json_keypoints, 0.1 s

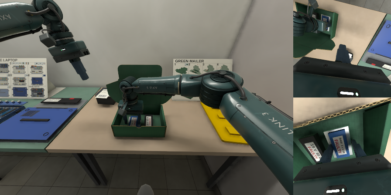R 485 70 25, -1 0 -100, 3 100 0, 59. L 508 253 262, 0 -21 -98, 2 98 -21, 0. Base. Camera 119 -1 406, 84 -1 -54, -1 -100 0
{"right": {"points": [485.4, 69.4, 145.3, 483.3, 30.6, 25.2, 485.9, 109.1, 25.5]}, "left": {"points": [508.7, 278.9, 379.6, 508.6, 263.1, 260.2, 508.1, 243.6, 264.5]}, "base": [0.0, 0.0, 0.000]}

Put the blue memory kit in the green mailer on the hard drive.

{"right": {"points": [485.4, 66.0, 187.3, 483.2, 27.6, 67.1, 486.0, 106.1, 67.6]}, "left": {"points": [509.8, 275.9, 381.6, 509.5, 260.3, 262.2, 509.1, 240.4, 266.5]}, "base": [0.1, 0.0, 0.000]}
